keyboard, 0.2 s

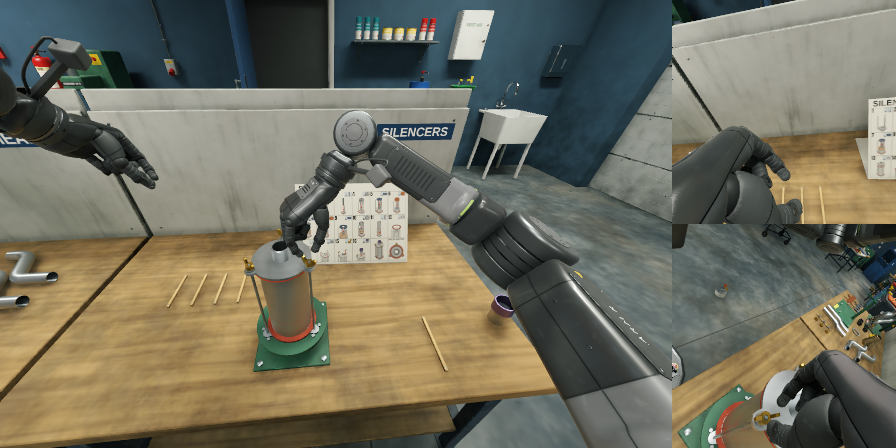R -54 294 345, 0 100 1, -91 0 -42, 7, tips 15 31 124, 16 62 125, 6 44 75, -10 41 65, -21 39 60. L -355 181 417, 39 90 18, 42 0 -91, 11, tips 15 -28 124, 15 -65 125, 6 -44 74, -10 -41 66, -21 -40 59. Base. Head -5 31. Camera 628, 0 56 83, 100 -1 0

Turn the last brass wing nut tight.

R> f3 s1 e3
